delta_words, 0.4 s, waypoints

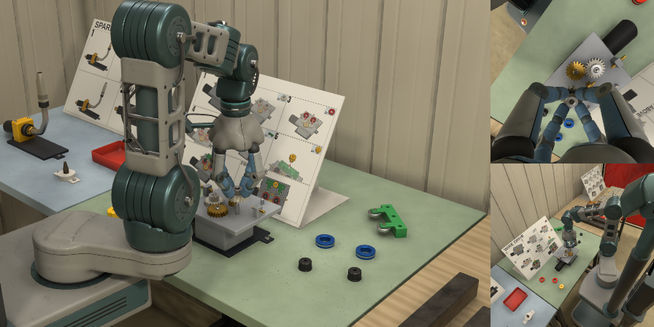R -20 657 1315, 1 100 0, 67 -1 74, 23, tips 0 -21 158, 21 0 158, 0 20 159, -21 0 158. Base. Camera 1631, 0 42 91, 100 1 0

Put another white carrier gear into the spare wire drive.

R left 1 down 3 away 1 tipaway 0 close 15t500510496i487500494m500484492r513500494 B500500500
